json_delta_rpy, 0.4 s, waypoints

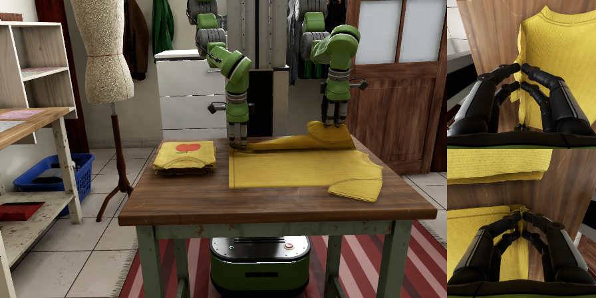R 375 -93 826, -23 0 -97, -97 -1 23, 0, tips 18 -7 147, 18 9 148, -18 7 148, -18 -9 147. L 379 205 886, -24 0 -97, 97 1 -24, 0, tips 18 6 146, 18 -9 147, -18 -9 147, -18 6 147. Base. Camera 1450 -104 1182, -94 -3 -33, -2 100 -3

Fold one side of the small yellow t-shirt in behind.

{"right": {"position": {"x": 12.6, "y": -0.8, "z": -2.1}, "rotation": {"roll": -0.2, "pitch": 4.1, "yaw": 0.0}, "thumb": {"thumb_x": 0.0, "thumb_y": 32.0, "thumb_z": -21.5}, "index": {"index_x": 0.0, "index_y": -44.2, "index_z": -33.9}, "middle": {"middle_x": 0.0, "middle_y": -42.7, "middle_z": -34.5}, "ring": {"ring_x": 0.0, "ring_y": 43.4, "ring_z": -33.3}}, "left": {"position": {"x": 37.7, "y": 1.2, "z": -7.2}, "rotation": {"roll": -0.3, "pitch": 4.2, "yaw": 0.0}, "thumb": {"thumb_x": 0.0, "thumb_y": -30.2, "thumb_z": -20.4}, "index": {"index_x": 0.0, "index_y": 43.1, "index_z": -32.8}, "middle": {"middle_x": 0.0, "middle_y": 42.7, "middle_z": -32.6}, "ring": {"ring_x": 0.0, "ring_y": -41.6, "ring_z": -33.4}}, "base": {"forward": -0.1, "left": 0.0, "turn_left": 0.0}}
